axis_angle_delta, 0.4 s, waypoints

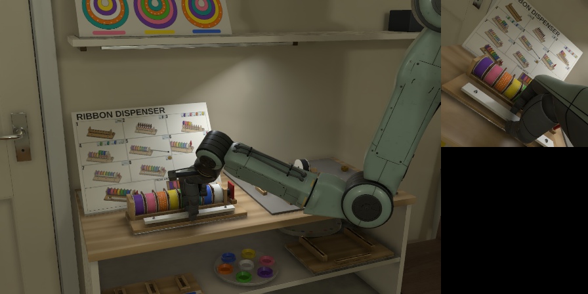R 599 199 36, 12 -5 -99, 93 -33 13, 6, tips 20 38 148, 21 72 150, 8 54 76, -13 51 67. Base. Camera -320 851 542, 74 -61 -28, -64 -77 0

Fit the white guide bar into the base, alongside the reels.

position: 0.0 0.0 0.0; gripper: 0.9; thumb: 0.0 -0.2 0.0; index: 0.0 0.1 0.0; middle: 0.0 0.0 0.1; ring: 0.0 -0.1 0.1
base: 0.0 0.0 0.0
